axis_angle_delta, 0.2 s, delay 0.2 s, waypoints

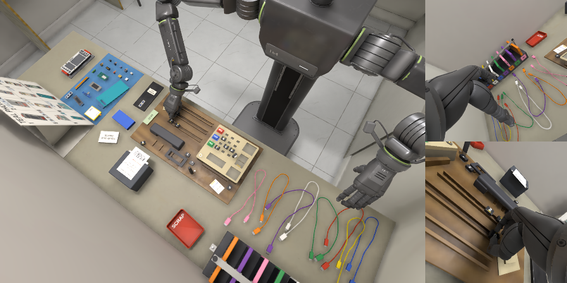R 429 -322 840, 0 0 -100, 100 1 0, 6, tips 14 25 90, 15 50 92, 6 37 62, -8 34 55, -18 33 50. L 423 332 1130, 0 0 -100, -100 0 0, 81, tips 13 10 103, 18 -89 104, 3 -90 105, -11 -90 102, -24 -88 86. Base. Camera 711 111 1738, -28 -23 -93, -58 81 -3

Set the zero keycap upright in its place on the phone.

right position: 0.0 0.1 1.7; rotation: -0.37 -0.38 0.85 0.7; gripper: 0.0; thumb: 0.1 0.5 -0.1; index: 0.1 -0.3 -0.2; middle: 0.0 0.0 -0.5; ring: 0.0 0.0 -0.4; little: 0.1 0.0 -0.3
left position: 0.1 0.1 -0.1
base: -0.1 -0.1 0.0
